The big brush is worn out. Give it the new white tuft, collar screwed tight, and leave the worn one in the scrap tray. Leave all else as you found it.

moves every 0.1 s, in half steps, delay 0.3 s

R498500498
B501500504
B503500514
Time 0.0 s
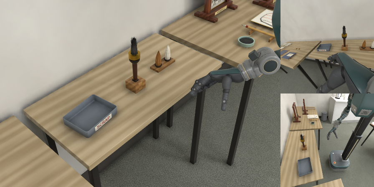C540 R548681450451566442421496562096t515488623i521606624m504606625r487607622l472604602e673644466

B506500527
B509500541
B512501553
B514501563
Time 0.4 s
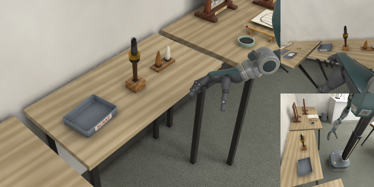C540 R546681449453566441420496560096t515488623i521606624m504606625r487607622l472604602e672644468

B515501570
B516501575
B516501577
B516501576
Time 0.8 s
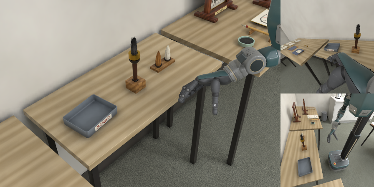C540 R537681443463565434411496546096t515488623i521606624m504606625r487607622l472604602e659644480

B516501573
B515501567
B513501559
B510501549
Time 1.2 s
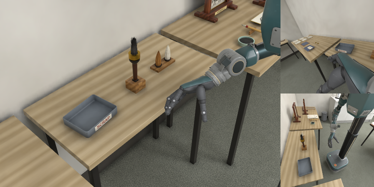C540 R527681431479565427403496525096t515488623i521606624m504606625r487607622l472604602e638644495

B508501538
B505500525
hold
hold
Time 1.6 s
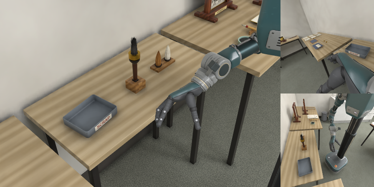C540 R521681421491566425400497508096t515488623i521606624m504606625r487607622l472604602e618644503

hold
hold
hold
hold
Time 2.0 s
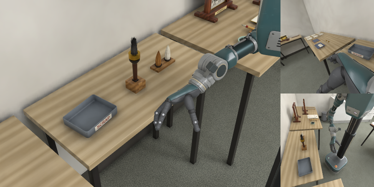C540 R520681419494565425400496505096t515488623i521606624m504606625r487607622l472604602e614644504

Rr500499500
Ri501500500m501500500r500482501l500495503
Ri502500500r501452490l503467506
Ri502500500m502500500r502439461l507440489
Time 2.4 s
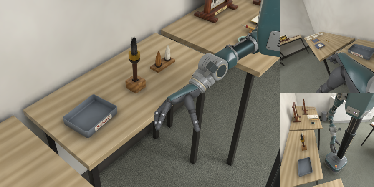C540 R520681419494565425400496505096t515488623i521606624m504606625r487607622l472604602e614644504

Rr502459450l507445459
Rr501485464l502473455
Rr501498482l501496474
Rl500501491
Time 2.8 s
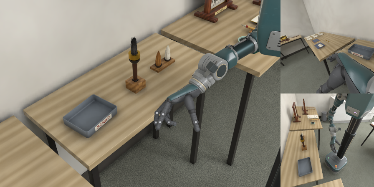C540 R520681419494565425400496505096t515488623i523605624m506606625r489546596l477552600e614644504

R500500500t500502501i500495501m500498500r500500495l501501496
R496496510504496501500t500505501i500492501m500495500
R490490525508492503500t500504501m500495500
R479480551513484506500t500506501m500495500
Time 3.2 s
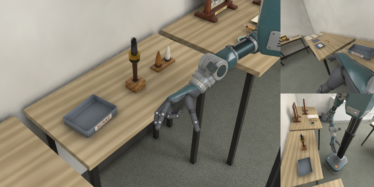C540 R520681419494565425400496505096t515488623i523605624m506606625r490540568l479539562e614644504

R469472574519478507500t500502501m500499500
R462466589523474510500t500508501i500497500m500497500r500500499l500500499
R460466590523472510500t500501500i501500500m500498500r501500500
R462466591523472510500t500503500i500498500m500497500r501500500
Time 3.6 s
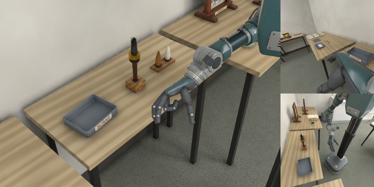C540 R517678427497571429400493497090t515494624i523597625m506600625r490540566l479539560e608640512

R462464589523474510500t500498499i500502500m500499500r500500501
R464464589523474510500i500501500
R464464589525472510500
R464464589525472510500
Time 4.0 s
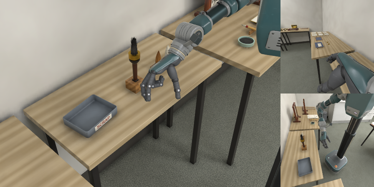C540 R509671448504582442404488476084t515498625i524596625m506598625r491540566l479539559e592622533

R463464587523472510500
R465464587523472510500
R465464587525472510500
R464466589524472512500
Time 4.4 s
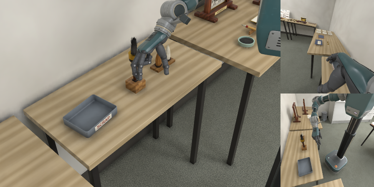C540 R501664468508591459412487455086t515496624i524597625m506597625r490540566l479539559e585605543

R464466589524472512500
R466466590525472510500
R464466589525472510500
R465476587523476510500
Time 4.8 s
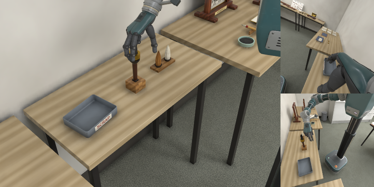C540 R493657488507597476424490436086t515496624i524597625m506597625r490540566l479539559e583599545

R468492580523480508500
R480524555517494505500
R491552527510510504500
R499554506504514503500
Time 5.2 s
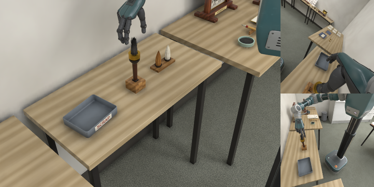C540 R485652508502600494438496422086t515496624i524597625m506597625r490540566l479539559e578597545

R500536498502510500500
R501516496
R503504496500502500500
R502500498
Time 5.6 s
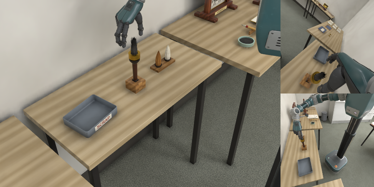C540 R483661515500600500434500425086t515496624i524597625m506597625r490540566l479539559e577599544

hold
R500500498t500503500i500498500m500498500
R504514501t500508500i500492500m500492500
R508534503t500512500i500488500m500488500
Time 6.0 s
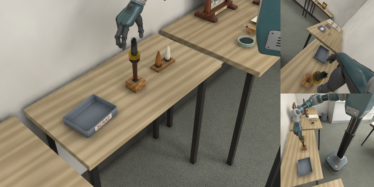C540 R483662515500600500433500426086t515496624i524597625m506597625r490540566l479539559e577600544

R509556506t500504500i500499500m500497500e499514494
R507568505t500511500i500496500m500495500r500500499
R506560503t499501500i500498500m500498500r500501500
R505542497t500503500i500496500m500495500r500501500
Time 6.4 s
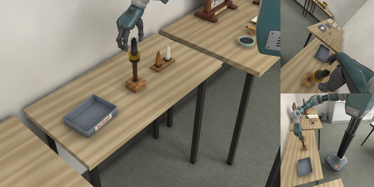C540 R484667516500600500433500426067t516506624i524587625m506588625r490540566l479539559e577601543

R503520496t500505500i500498500
R501506496t501519498i499492500m500491499r500500498l500500498
Rt499500500i500499500m500499500r500499500l500500501
Rt500493500i501500500
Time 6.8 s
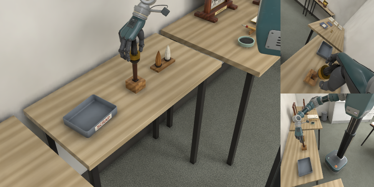C540 R485679516500600500433500426060t515510624i524586626m506585625r490541566l479539559e576605541

Ri501502500r500500501
Rt500496500
R503498496
R503496496
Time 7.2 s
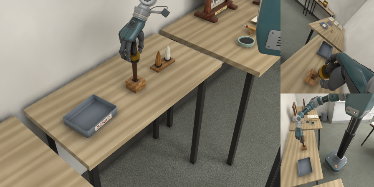C540 R484679516500600500433500426056t515512624i524583626m506583625r490540566l479539560e576606541

R503496496
hold
hold
hold
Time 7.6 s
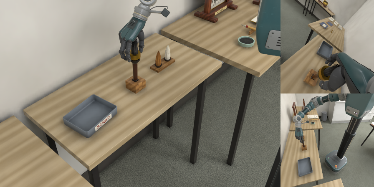C540 R485679516500600500433500426058t515510624i524583626m506583625r490540566l479539560e576606541

hold
hold
hold
Rt500506500i500495500m500494500
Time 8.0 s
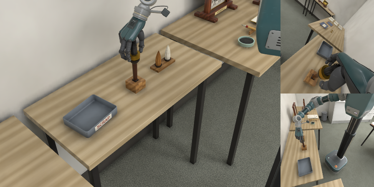C540 R485679516500600500433500426058t515510624i524583626m506583625r490540566l479539560e576605541

R503500496500496500500t500512500i500489500m500489500
Rt500512500i500488500m500488500
R500498498500494500500t500510500i500494500m500495500
R500498498500490500500t500506499i499497499m500497499l500500499
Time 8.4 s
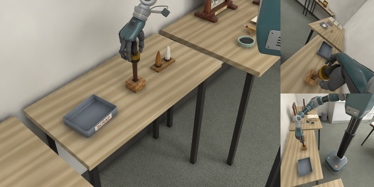C540 R485679516500600500433500425052t515513624i524580626m506580625r490540566l479539560e576605541

R501498496500486500500t502522494i498489497m500490496r500500498l500500498
R503498496500480500500t503537488i498481495m500482493r500500497l501500497
R500498498500474502500t504541484i498479494m500480492r500500497
R501498496500464502500t502542484i498477494m500479493r500500497l501501497
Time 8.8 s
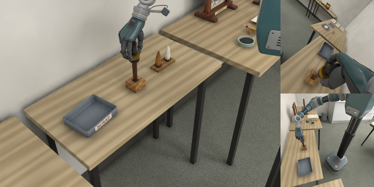C540 R485679516500600500438500421041t515518625i524574626m506574626r490540566l478539559e575606541

R503498496502456500500r500500497
R503498494500444498500t499541484r500500497l500500498
R505498497500430498500t497539485i498478494m499482493r500500497l500500498
R505498497500414500500t496536487i498480494m500484494l500500498e416496467
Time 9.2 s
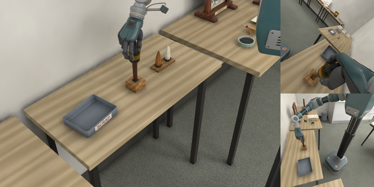C540 R484679517499600500456499410038t520520624i524573625m506572625r490540562l479540556e572607539

R504498499500402500500t496534489i498482495m500485495r500501497l500501498
R502498498500398500500t499532490i498484496m500486495l500501498
R500498498500396500500t501531491
R500498498502396500500r499501499l500501499
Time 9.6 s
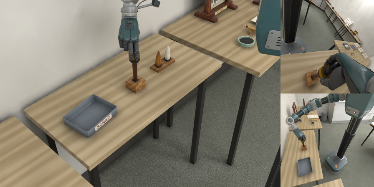C540 R485679516499600500509500400038t515519624i525572625m506572625r491540559l479540553e559608534

R500498498502396500500t502530491i498485496e435482456
R500498498502396500500r499501499
R500498500502402500500r500502499
R500498498500424500500t503532490i497484496
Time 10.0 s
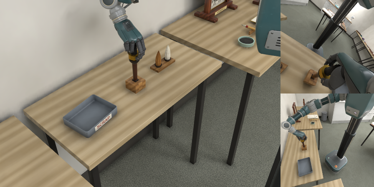C540 R485678516499600499575500434039t514519624i525572625m506573625r490541557l478542551e542606524

R500500498500448500500
R501498496502464500500e488482498
R501498496502478500500t503533490m500484494e484462501
R502500498
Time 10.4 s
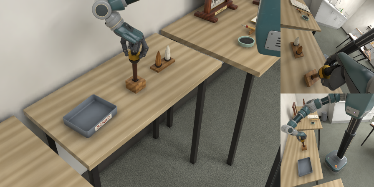C540 R485678517500600499599500490039t514519624i524572625m506573625r490543556l478542551e535603520

hold
R503498496500500500500
hold
hold
